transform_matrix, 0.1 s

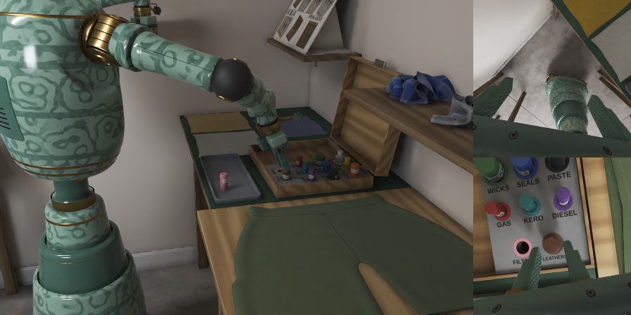R 452 -446 78, 30 -17 -94, -50 -87 0, 33. L 492 269 340, 0 0 -100, 0 -100 0, 110. Base. Camera -556 -1243 630, 66 65 -38, 70 -72 -1
right matrix: 0.813 -0.497 0.304 0.452 -0.466 -0.868 -0.170 -0.446 0.348 -0.003 -0.937 0.078; gripper: 0.033
left matrix: 1.000 0.001 -0.001 0.492 0.001 -1.000 0.000 0.269 -0.001 0.000 -1.000 0.340; gripper: 0.110
base: 0.000 0.000 0.000

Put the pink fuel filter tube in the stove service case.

right matrix: 0.816 -0.491 0.304 0.430 -0.461 -0.871 -0.168 -0.429 0.347 -0.004 -0.938 0.091
